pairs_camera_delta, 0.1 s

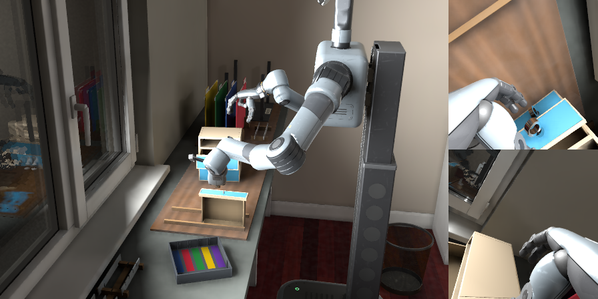R 62 -139 2198, -25 85 47, -82 -44 36, 70, tips 17 3 123, 27 90 125, 6 90 124, -13 40 67. L -32 68 2076, 7 -37 93, 1 -93 -37, 71, tips 17 -3 124, 28 -91 125, 6 -91 125, -13 -40 66. Base. Camera 967, 1 -93 -37

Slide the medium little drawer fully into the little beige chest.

R: position x=+0 y=+0 z=+0 grip=+1 thumb thumb_x=+0 thumb_y=+0 thumb_z=+0 index index_x=+0 index_y=+0 index_z=+0 middle middle_x=+0 middle_y=+0 middle_z=+0 ring ring_x=+0 ring_y=+0 ring_z=+0 | L: position x=-1 y=-12 z=-12 rotation rx=-4.5 ry=+0.0 rz=+0.0 thumb thumb_x=+0 thumb_y=+0 thumb_z=+0 index index_x=+0 index_y=+0 index_z=+0 middle middle_x=+0 middle_y=+0 middle_z=+0 ring ring_x=+0 ring_y=+0 ring_z=-1 | base forward=+0 left=+0 turn_left=+0.0
